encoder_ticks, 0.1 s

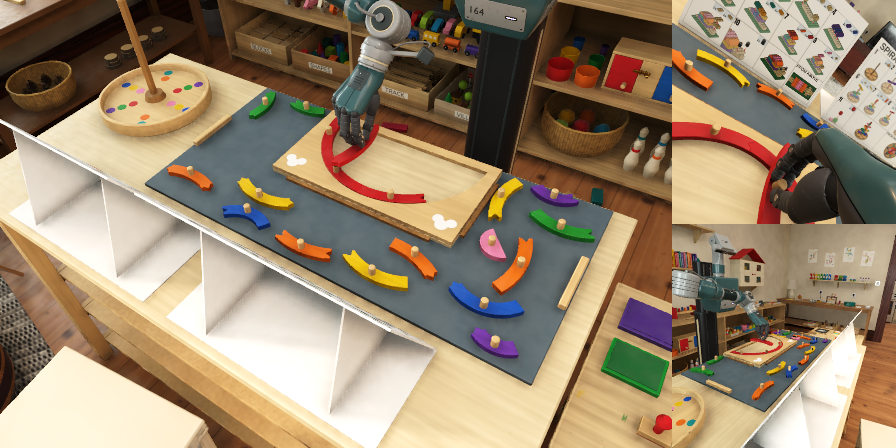R joints 101 48 -109 134 50 -81 101, 457 -94 95, 1 2 -100, 99 -14 0, 6, tips 15 37 125, 24 58 125, 6 59 126, -10 40 63, -22 39 57. Torso joints 583. Base. Camera 1186 395 780, -54 -42 -73, -57 82 -6
3195,2589,809,3567,2616,1128,3194,6,15,37,125,24,58,125,6,59,126,-10,40,63,-22,39,57,583,0,0,2048

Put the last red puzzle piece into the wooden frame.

3176,2411,850,3525,2671,1008,3371,0,15,41,124,23,57,125,6,56,125,-10,40,63,-21,39,56,580,0,0,2048
